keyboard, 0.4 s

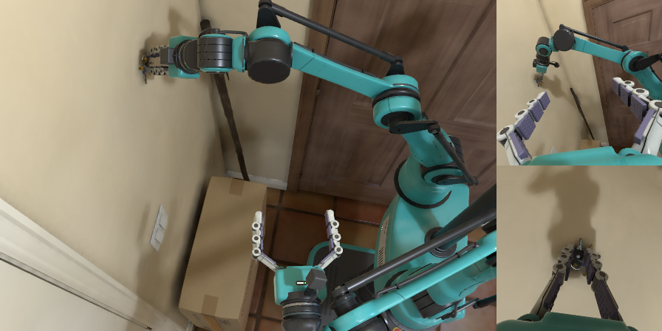R -232 953 674, -61 68 41, -4 50 -87, 21. L 67 875 285, -3 7 100, 100 5 3, 116. Camera 2655, -2 92 40, 100 2 0

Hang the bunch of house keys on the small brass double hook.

R> z40
